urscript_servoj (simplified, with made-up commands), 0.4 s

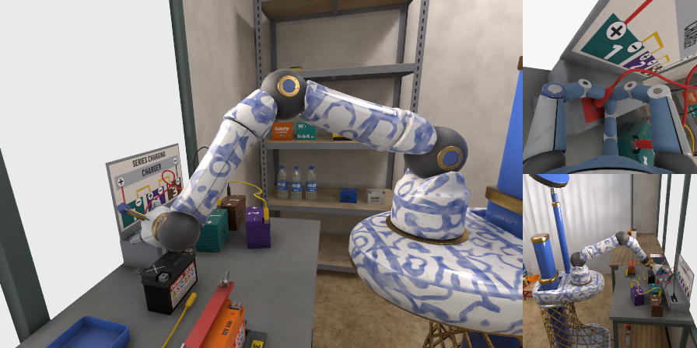R joints 0 62 22 85 70 -76 30, 713 -55 100, 57 -76 -31, -69 -65 32, 7, tips 0 -16 131, 9 6 131, -6 5 130. Torso joints 518. Base. Camera 393 566 393, 5 -97 -26, -100 -4 -4
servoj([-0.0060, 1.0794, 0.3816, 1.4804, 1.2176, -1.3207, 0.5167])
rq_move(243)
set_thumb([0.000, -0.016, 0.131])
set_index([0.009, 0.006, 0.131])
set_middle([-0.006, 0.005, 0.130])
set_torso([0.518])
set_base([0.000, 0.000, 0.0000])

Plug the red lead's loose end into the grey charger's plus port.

servoj([-0.0106, 1.0752, 0.3835, 1.4784, 1.2254, -1.3228, 0.5057])
rq_move(255)
set_thumb([0.000, -0.005, 0.124])
set_index([0.004, -0.005, 0.124])
set_middle([-0.005, -0.006, 0.126])
set_base([0.000, 0.000, -0.0003])
